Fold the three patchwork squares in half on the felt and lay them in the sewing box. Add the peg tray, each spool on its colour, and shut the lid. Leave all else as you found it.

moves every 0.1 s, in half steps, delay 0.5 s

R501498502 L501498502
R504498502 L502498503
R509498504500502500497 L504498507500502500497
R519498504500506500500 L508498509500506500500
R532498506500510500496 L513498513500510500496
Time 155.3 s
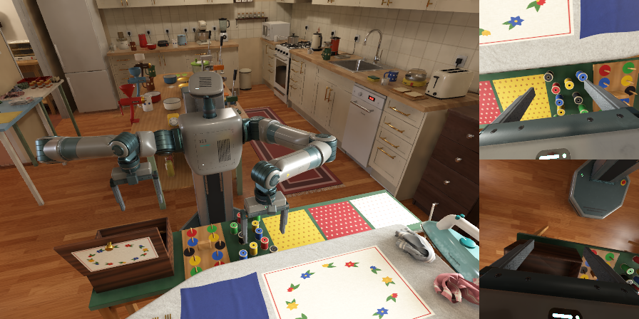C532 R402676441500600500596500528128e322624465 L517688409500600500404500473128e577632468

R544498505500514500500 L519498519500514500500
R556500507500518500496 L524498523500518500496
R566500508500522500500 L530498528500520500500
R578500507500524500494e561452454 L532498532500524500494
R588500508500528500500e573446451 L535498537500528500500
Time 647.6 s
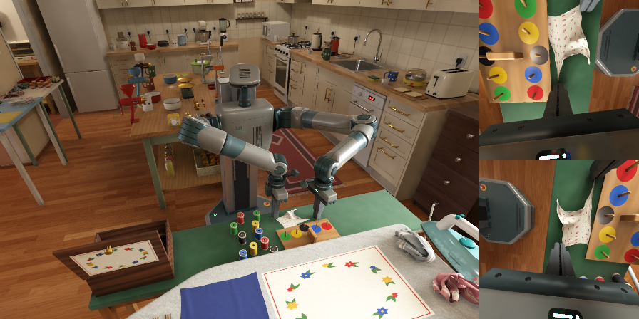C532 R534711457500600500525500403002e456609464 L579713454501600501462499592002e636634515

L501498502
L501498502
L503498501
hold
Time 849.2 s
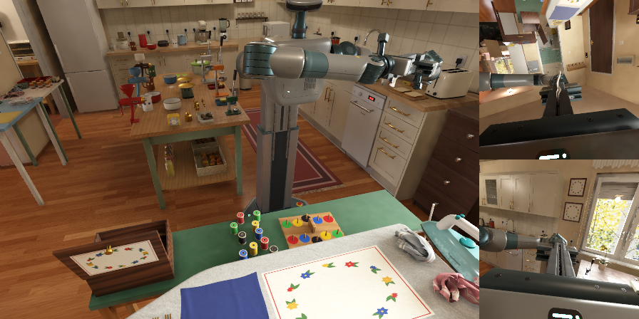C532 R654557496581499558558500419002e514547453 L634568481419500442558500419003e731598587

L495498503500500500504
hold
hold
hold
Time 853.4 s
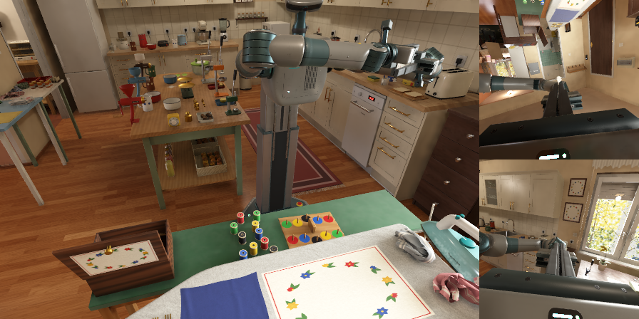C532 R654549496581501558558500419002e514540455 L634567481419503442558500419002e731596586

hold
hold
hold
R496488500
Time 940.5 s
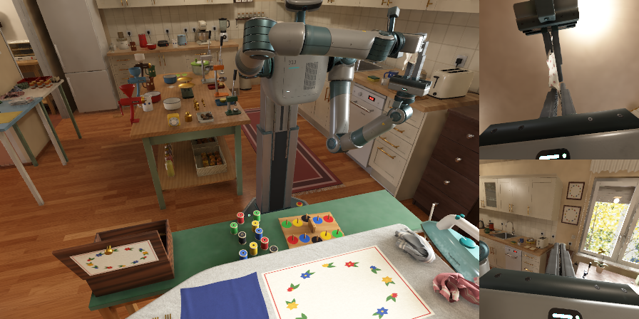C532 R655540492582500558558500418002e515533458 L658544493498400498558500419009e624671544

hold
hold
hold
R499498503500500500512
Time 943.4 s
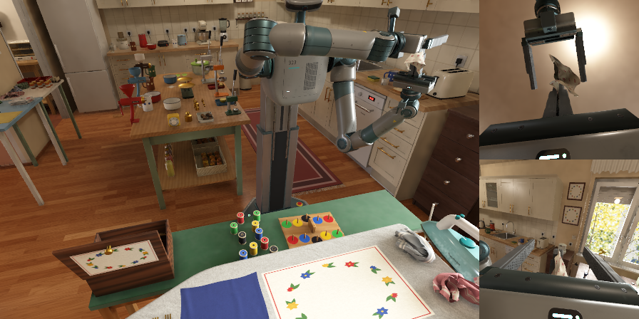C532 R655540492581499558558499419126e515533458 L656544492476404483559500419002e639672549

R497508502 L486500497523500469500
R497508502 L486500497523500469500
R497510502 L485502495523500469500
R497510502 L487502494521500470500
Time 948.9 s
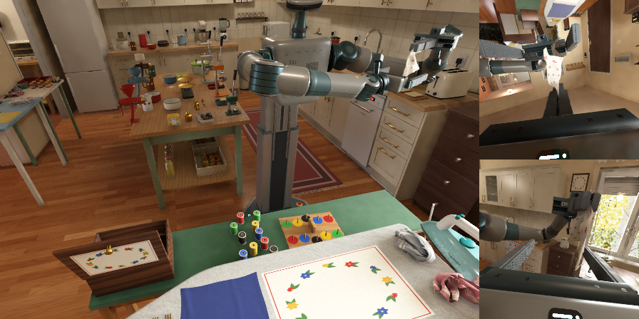C532 R658573501581499559559499419126e519559451 L647548485419503442558500419002e731596586

hold
hold
hold
hold
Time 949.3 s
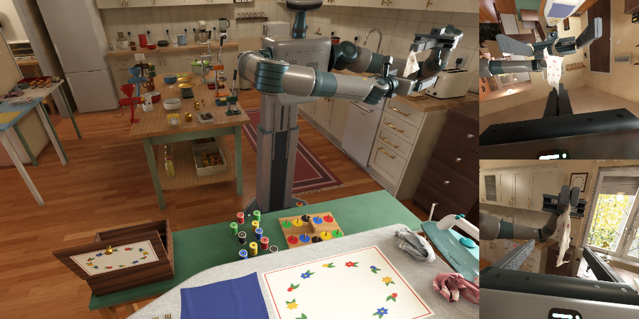C532 R662574495581499559559499419126e523559451 L647548485419503442558500419002e731596586

R499492506
R501484509500500500484
R502474515
R505468518500500500478e509470506
R506464520e511470507
R506462520500500500480
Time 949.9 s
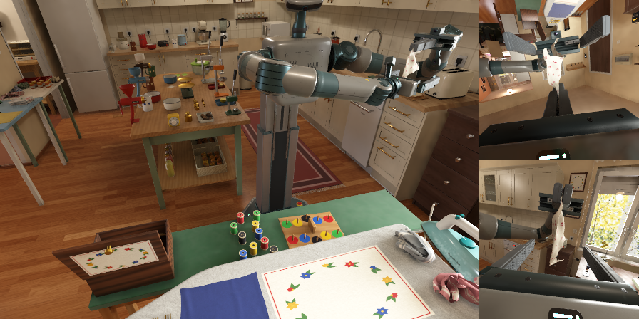C532 R663574494581499559559499419126e524559452 L647548485419503442558500419002e731596586

R505464518
R504470517500500500486
R501478513
R499486510
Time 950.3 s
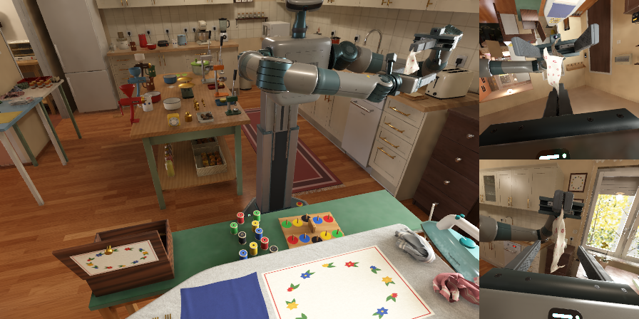C532 R664571495581499559559499419090e525556452 L647548485419503442558500419002e731596586

hold
R498494504
hold
R497496502500500500484
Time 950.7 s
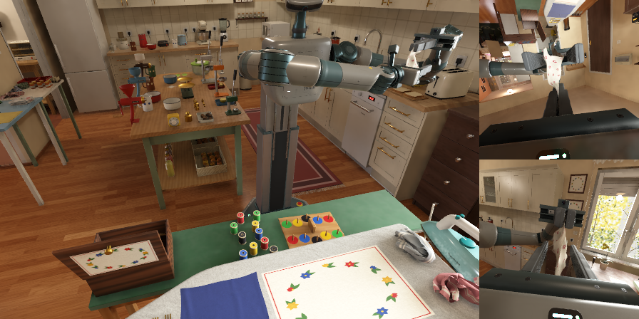C532 R666565498581499559559500419056e526552453 L647548485419503442558500419002e731596586

R497498502
hold
hold
R497498502500500500489
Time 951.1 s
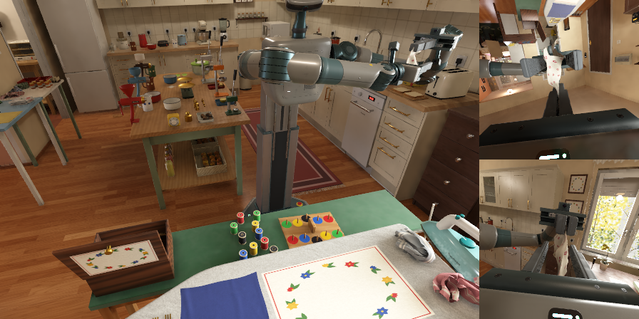C532 R666564499581500558558500419055e527551453 L647548485419503442558500419002e731596586

hold
R497498502500500500497
R497498502500500500490
hold
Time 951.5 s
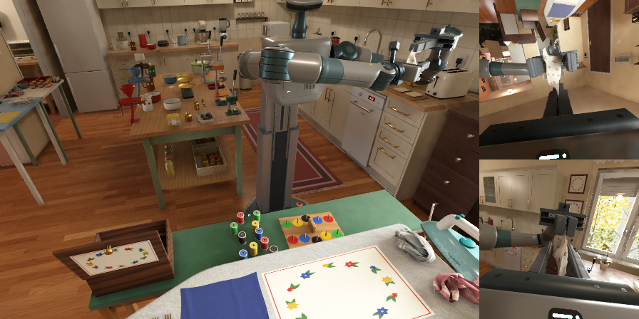C532 R666564499581500558558500419039e527551453 L647548485419503442558500419002e731596586

hold
hold
hold
hold
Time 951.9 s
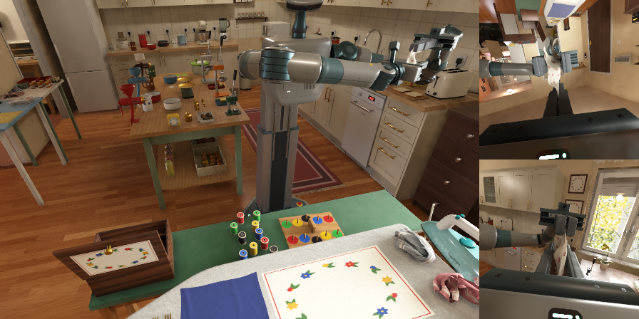C532 R666564499581500558558500419018e527551453 L647548485419503442558500419002e731596586

hold
hold
hold
hold
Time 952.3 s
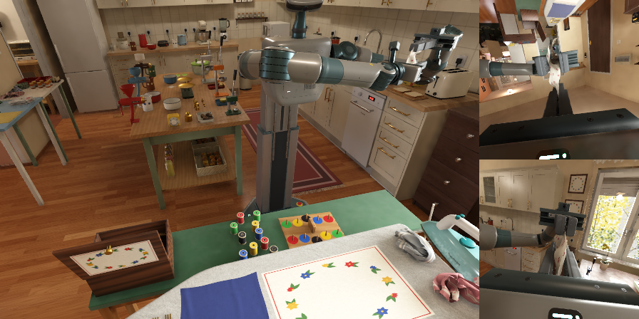C532 R666564499581500558558500419018e527551453 L647548485419503442558500419002e731596586

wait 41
R497498502499500498491
hold
hold
hold
R495498503500500500497
hold
R495498503500500500495
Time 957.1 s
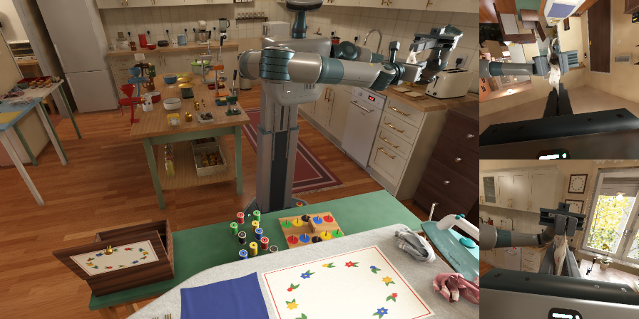C532 R666564499581500558558500419009e527551453 L647548485419503442558500419002e731596586

R497498502
hold
hold
hold
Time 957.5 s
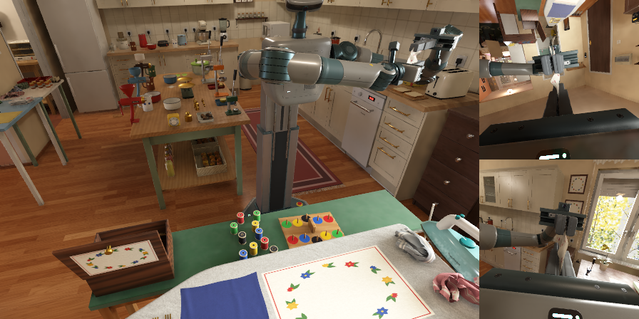C532 R666564499581500558558499419002e527551453 L647548485419503442558500419002e731596586

hold
L497492502
L497488502
L497484502
L497482502
L495480503
L495480503
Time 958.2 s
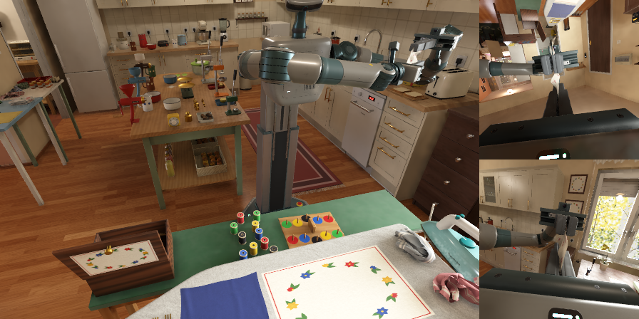C532 R666564499581500558558499419002e527551453 L647548485419503442558500419002e731596586

hold
L497490502
hold
hold
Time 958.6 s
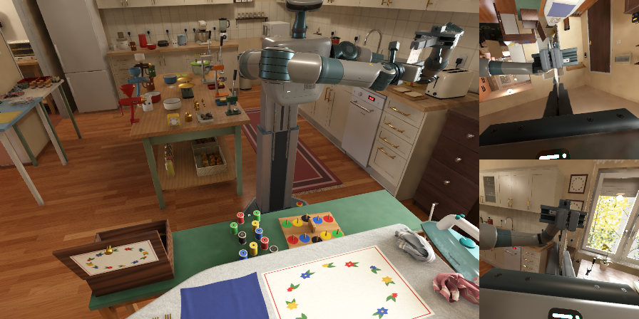C532 R666564499581500558558499419002e527551453 L647546485419503442558500419002e732595585

L497490502
L497484502
L497480502
L497478502
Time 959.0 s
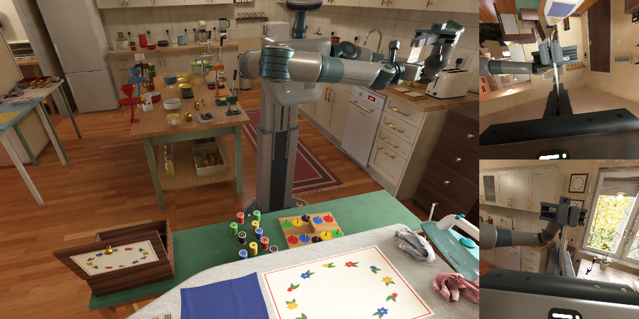C532 R666564499581500559559499419002e527550454 L647544485419503442558500419002e732594584

L497478502
L498480504
L498484504
hold
hold
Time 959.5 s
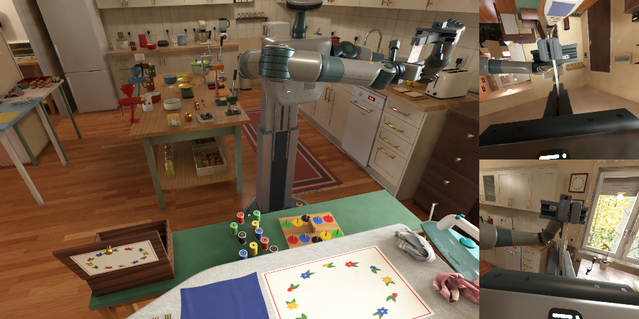C532 R666563499581501559559499419002e527550454 L646543485419503442558500419002e732593583

hold
hold
L497488502
L497484502
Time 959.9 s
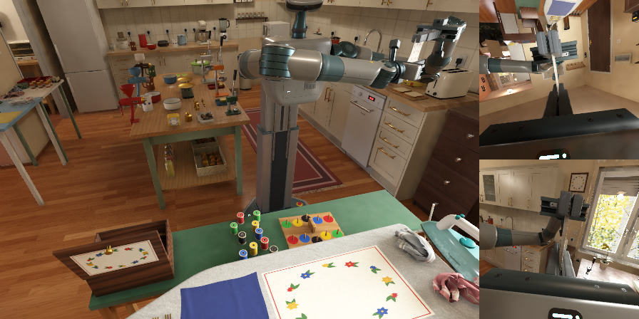C532 R666563499581501559559499419002e527549454 L646540485419503442558500419002e732592582

L497480502
L498478504
L498476504
L498476504
hold
L499486503
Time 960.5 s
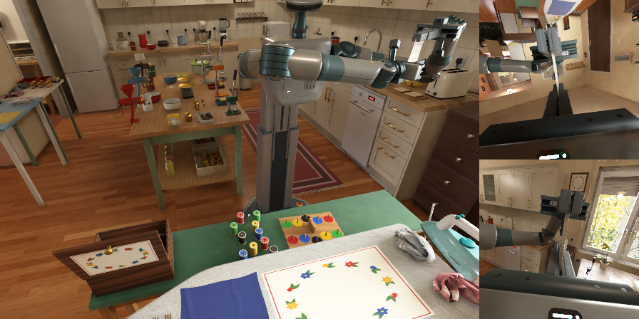C532 R666563499581501559559499419002e527549454 L646540485419503442558500419002e732592581

hold
hold
hold
hold
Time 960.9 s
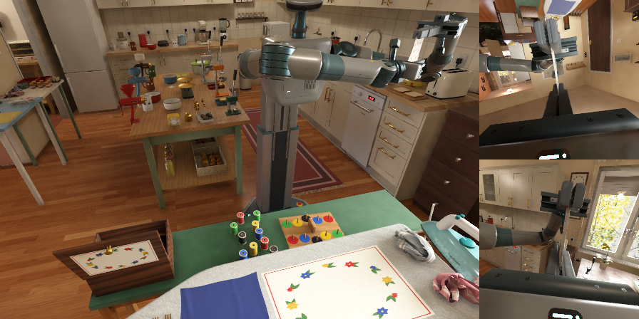C532 R666563500581502559559499419002e527548454 L646537485419503442558500419002e732591580

hold
hold
hold
hold
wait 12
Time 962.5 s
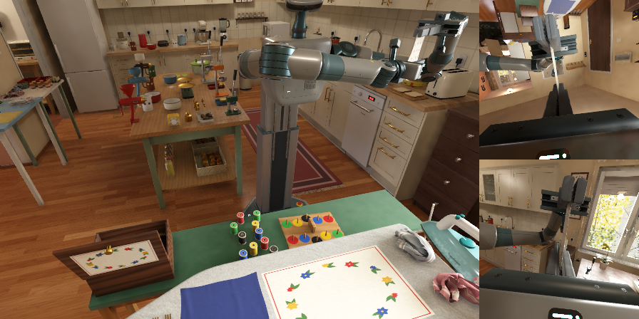C532 R666563500581501559559499419002e527548454 L646536485419503442558500419002e732590579

hold
hold
hold
R496506500503500498505
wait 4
L497490502
L497488502
L497484502
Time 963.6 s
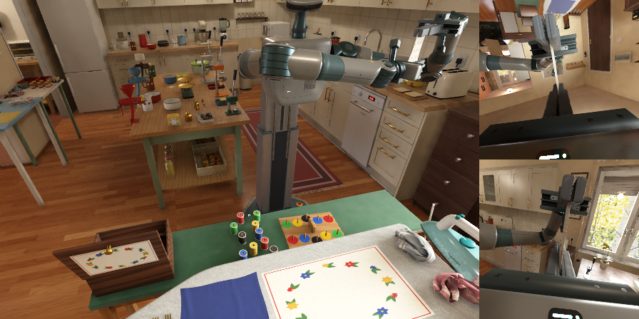C532 R666563499581501559559500419002e527549454 L646536485419503442558500419002e732590579

L497484502
L495484503
L495484503
hold
L498490504
R496506500
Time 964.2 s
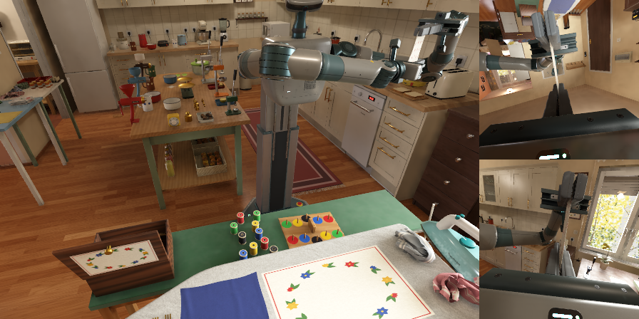C532 R666563499581501559559500419002e527548454 L646535485419503442558500419002e732590579

hold
hold
L497490502
L497486502
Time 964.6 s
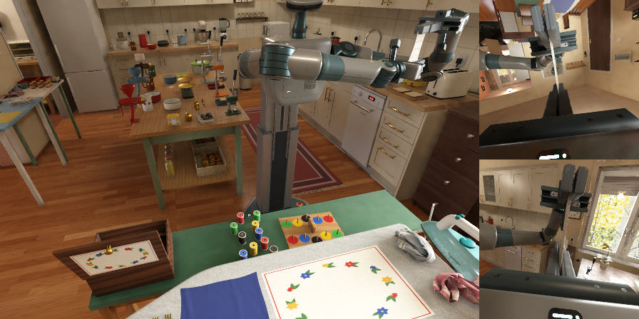C532 R666563499581501559559500419002e527548454 L646534485419503442558500419002e732589578

L497484502
L497484502
L497484502
L497484502
hold
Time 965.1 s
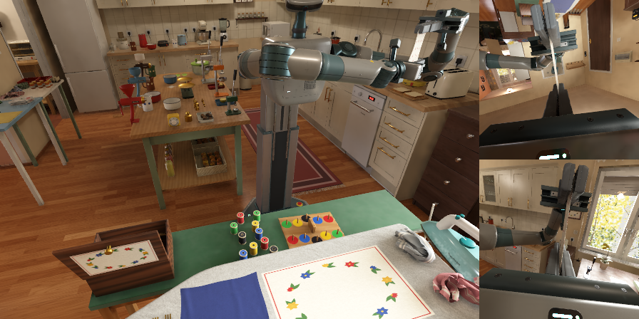C532 R666563499581501559559500419002e527548454 L646534485419503442558500419002e732589578

hold
hold
hold
L498488504
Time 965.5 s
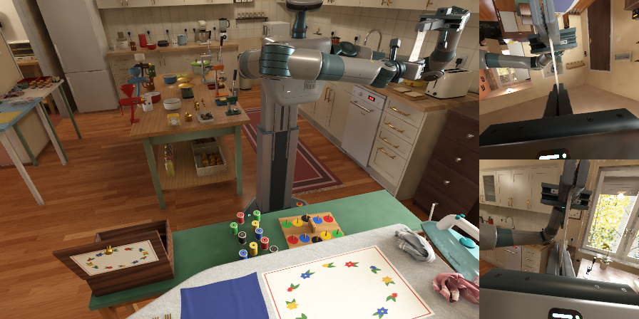C532 R666563499581501559559500419002e527548454 L646532485419503442558500419002e732588577

L498486504
L497484502
L495484503
L495482503
L497482502
hold
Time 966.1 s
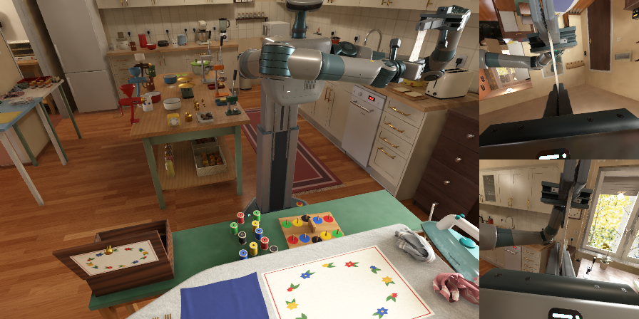C532 R666563499581501559559500419002e527548454 L646531485419503442558500419002e732588576

hold
hold
hold
L496490505
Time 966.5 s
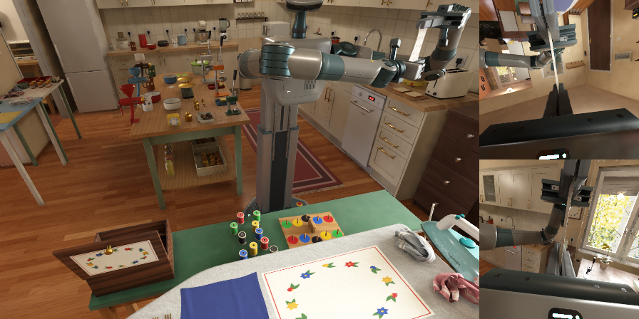C532 R666563499581501559559500419002e527548454 L646530485419503442558500419002e732587576

L495486503
L495484503
L497482502
L497482502
L498482504
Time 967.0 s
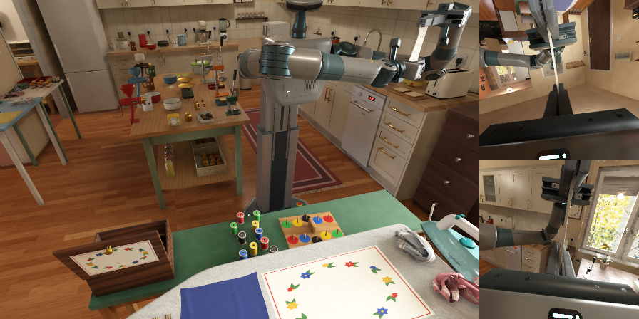C532 R666562499581501559559500419002e527548454 L646529485419503442558500419002e732587575

hold
hold
hold
L497492502
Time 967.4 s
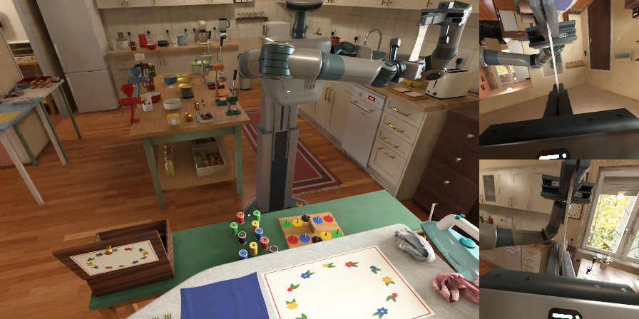C532 R666562499581501559559500419002e527548454 L646528485419503442558500419002e732586574

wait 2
L497490502
L497486502
L497484502
L497482502
L497482502
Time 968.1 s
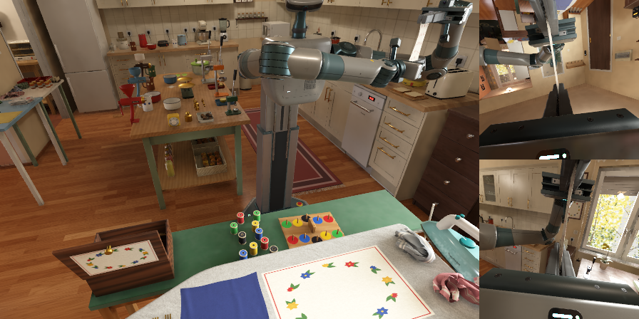C532 R666562499581501559559500419002e527548454 L646527485419503442558500419002e732586573

L498482504
hold
hold
hold
L497490502
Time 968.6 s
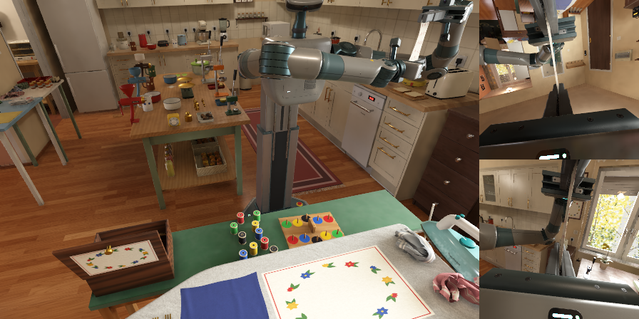C532 R666562499581501559559500419002e527548454 L646525485419503442558500419002e732585573

hold
hold
L495490503
L496486505
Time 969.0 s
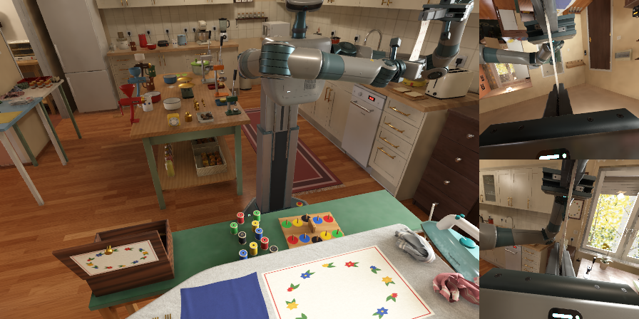C532 R666562499581502559559500419002e527548454 L646524485419503442558500419002e732585572

L496484505
L498482504
L497482502
L497482502
hold
